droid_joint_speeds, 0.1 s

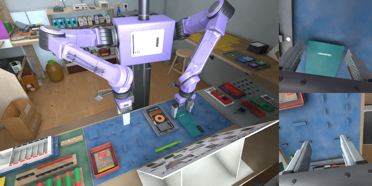R joints 117 51 58 107 76 90 105, 490 -229 115, 0 0 -100, -99 -13 0, 61. L joints 125 10 34 104 -41 -49 79, 462 88 24, 0 0 -100, -12 99 0, 88. Torso joints 730. Base. Camera 955 -294 618, -75 22 -62, 28 96 0

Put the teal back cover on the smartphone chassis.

[-0.01, 0.00, 0.00, -0.01, 0.00, 0.00, 0.00, 0.35, -0.07, 0.06, 0.05, 0.00, -0.12, -0.05, 0.09, 0.06, 0.002, 0.000, 0.000, 0.00]
